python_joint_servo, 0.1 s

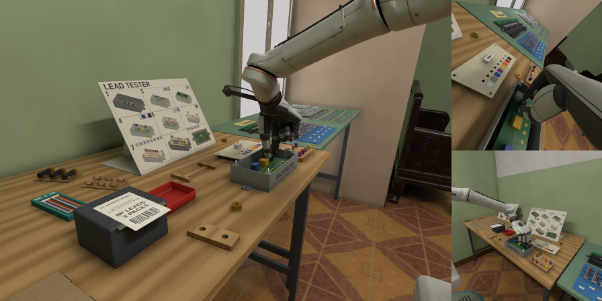R joints 16 17 96 -65 75 74, 590 -296 55, -1 -5 -100, -3 -100 5, 8, tips 22 44 176, 22 86 177, 9 61 103, -14 57 92, -31 55 83. Torso joints 319. Base. Camera 302 471 317, 49 -82 -31, -85 -52 2
arm.servo_j([0.281, 0.303, 1.675, -1.140, 1.310, 1.295])
arm.gripper.move(0.008)
arm.move_thumb(0.022, 0.044, 0.176)
arm.move_index(0.022, 0.086, 0.177)
arm.move_middle(0.009, 0.061, 0.103)
arm.move_ring(-0.014, 0.057, 0.092)
arm.move_little(-0.031, 0.055, 0.083)
torso.move(0.319)
base.move(0.000, 0.000, 0.000)

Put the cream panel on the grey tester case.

arm.servo_j([0.282, 0.295, 1.662, -1.140, 1.329, 1.271])
arm.gripper.move(0.004)
arm.move_thumb(0.022, 0.050, 0.175)
arm.move_index(0.023, 0.081, 0.176)
arm.move_middle(0.009, 0.061, 0.104)
arm.move_little(-0.030, 0.056, 0.084)
